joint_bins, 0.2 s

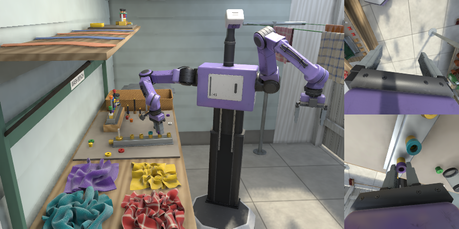R joints 111 103 52 135 53 105 31, 284 -346 85, -19 11 -98, -51 -86 0, 25. L joints 157 -14 -42 113 49 -73 -31, 404 426 291, 0 0 -100, 0 100 0, 94. Torso joints 814. Base. Camera 1739 249 749, -89 -32 -33, -33 94 0

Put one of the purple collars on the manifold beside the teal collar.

128 128 128 129 128 129 127 98 128 128 128 128 128 128 128 255 128 128 128 128
